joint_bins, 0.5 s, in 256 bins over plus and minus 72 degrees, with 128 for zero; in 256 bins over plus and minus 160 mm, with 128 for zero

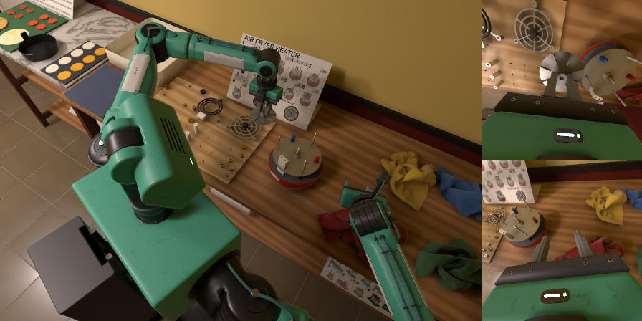R joints 69 69 -69 132 54 -51 40, 567 -216 1101, 69 42 -59, 52 -85 0, 52. L joints 105 43 -103 100 100 -85 70, 599 215 1077, 0 0 -100, 26 -97 0, 20. Torso joints 676. Base. Camera -10 -323 1887, 40 43 -81, 74 -67 1

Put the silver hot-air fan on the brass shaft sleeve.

128 128 128 128 128 128 128 120 126 102 131 115 131 129 137 0 128 128 128 128
